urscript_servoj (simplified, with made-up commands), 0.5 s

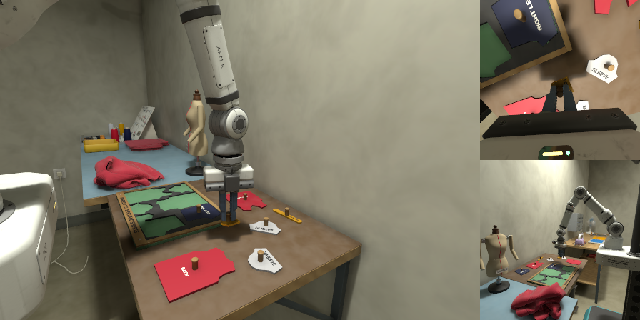R joints -8 41 120 0 18 -64, 504 65 63, 1 0 -100, 95 -30 1, 12. Torso joints 578. Base. Camera 228 -401 336, 53 81 -24, 84 -55 2
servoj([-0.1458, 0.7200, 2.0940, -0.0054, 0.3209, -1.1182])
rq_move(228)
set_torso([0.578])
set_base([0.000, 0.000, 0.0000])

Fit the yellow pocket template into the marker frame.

servoj([-0.3202, 0.6533, 2.2024, -0.0136, 0.2837, 0.1114])
rq_move(254)
set_base([0.000, 0.000, -0.0001])
